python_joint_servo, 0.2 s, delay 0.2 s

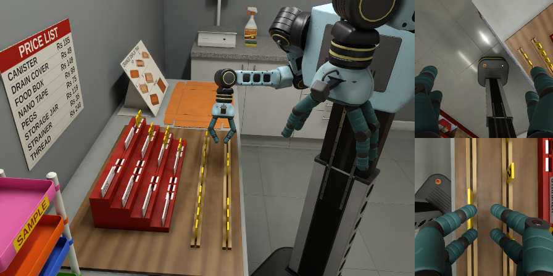R joints -47 -1 42 135 51 -87 21, 210 -359 141, 30 25 -92, 64 -77 1, 16, tips 19 -16 131, 19 16 131, -19 16 131, -19 -16 131. L joints 118 24 -104 70 -66 97 -46, 538 134 491, 0 0 -100, 0 -100 0, 112, tips 19 66 131, 19 -66 131, -19 -66 131, -19 66 131. Torso joints 907. Base. Camera 1027 304 774, -64 -57 -51, -68 73 4
right.servo_j([-0.822, -0.016, 0.740, 2.350, 0.882, -1.510, 0.363])
right.gripper.move(0.016)
right.move_thumb(0.019, -0.016, 0.131)
right.move_index(0.019, 0.016, 0.131)
right.move_middle(-0.019, 0.016, 0.131)
right.move_ring(-0.019, -0.016, 0.131)
left.servo_j([2.062, 0.424, -1.812, 1.218, -1.143, 1.701, -0.804])
left.gripper.move(0.112)
left.move_thumb(0.019, 0.066, 0.131)
left.move_index(0.019, -0.066, 0.131)
left.move_middle(-0.019, -0.066, 0.131)
left.move_ring(-0.019, 0.066, 0.131)
torso.move(0.907)
base.move(0.000, 0.000, 0.000)

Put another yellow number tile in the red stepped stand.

right.servo_j([-0.872, -0.118, 0.619, 2.280, 0.779, -1.355, 0.272])
right.move_thumb(0.019, -0.017, 0.131)
right.move_index(0.019, 0.017, 0.131)
right.move_middle(-0.019, 0.017, 0.131)
right.move_ring(-0.019, -0.017, 0.131)
left.servo_j([2.062, 0.424, -1.812, 1.217, -1.144, 1.700, -0.805])
